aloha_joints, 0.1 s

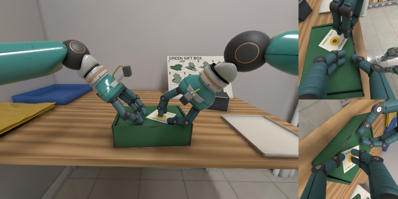R joints 63 49 -54 98 68 -51 2, 556 -55 96, 41 54 -74, 39 63 67, 14, tips 0 -16 145, 12 15 147, -12 15 147. L joints 65 35 -43 71 95 -70 24, 557 28 94, 2 -68 -73, -98 12 -14, 12, tips 0 15 146, 12 -14 146, -12 -14 147. Torso joints 481. Base. Head 0 18. Camera 199 -1 261, 95 0 -31, 0 -100 0
[1.135, 0.619, -0.754, 1.242, 1.658, -1.219, 0.423, 0.09, 0.000, 0.015, 0.146, 0.012, -0.014, 0.146, -0.012, -0.014, 0.147, 1.098, 0.851, -0.947, 1.717, 1.179, -0.891, 0.032, 0.11, 0.000, -0.016, 0.145, 0.012, 0.015, 0.147, -0.012, 0.015, 0.147, 0.481, 0.000, 0.000, 0.000, -0.001, 0.315]

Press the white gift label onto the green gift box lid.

[1.136, 0.610, -0.760, 1.225, 1.659, -1.224, 0.416, 0.11, 0.000, 0.015, 0.146, 0.012, -0.014, 0.146, -0.012, -0.016, 0.149, 1.102, 0.841, -0.947, 1.707, 1.174, -0.884, 0.031, 0.13, 0.000, -0.019, 0.147, 0.012, 0.015, 0.147, -0.012, 0.015, 0.147, 0.480, 0.000, 0.000, 0.000, -0.001, 0.316]
